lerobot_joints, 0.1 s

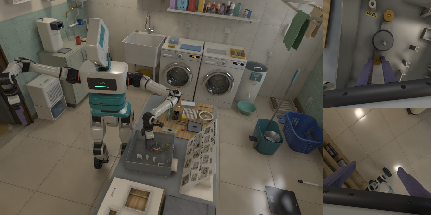R joints 141 59 -127 86 -67 101 -104, 450 -409 269, 0 0 -100, -82 -58 0, 128. L joints 71 67 -75 107 -98 90 144, 429 345 34, 0 0 -100, 97 26 0, 25. Torso joints 361. Base. Camera 1364 371 1105, -79 4 -61, 0 100 7
{"right_j1.pos": 141.2, "right_j2.pos": 58.6, "right_j3.pos": -126.9, "right_j4.pos": 85.9, "right_j5.pos": -66.6, "right_j6.pos": 100.6, "right_j7.pos": -104.2, "right_grip.pos": 100, "left_j1.pos": 71.0, "left_j2.pos": 67.1, "left_j3.pos": -74.7, "left_j4.pos": 107.1, "left_j5.pos": -97.7, "left_j6.pos": 89.9, "left_j7.pos": 144.3, "left_grip.pos": 19, "t1.pos": 361.2, "forward.pos": 0.0, "left.pos": 0.0, "turn_left.pos": 0.0}

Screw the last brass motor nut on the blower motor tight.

{"right_j1.pos": 141.2, "right_j2.pos": 58.6, "right_j3.pos": -126.9, "right_j4.pos": 85.9, "right_j5.pos": -66.6, "right_j6.pos": 100.6, "right_j7.pos": -104.2, "right_grip.pos": 100, "left_j1.pos": 70.9, "left_j2.pos": 67.1, "left_j3.pos": -74.6, "left_j4.pos": 107.1, "left_j5.pos": -97.7, "left_j6.pos": 89.9, "left_j7.pos": 121.6, "left_grip.pos": 0, "t1.pos": 361.2, "forward.pos": 0.0, "left.pos": 0.0, "turn_left.pos": 0.0}
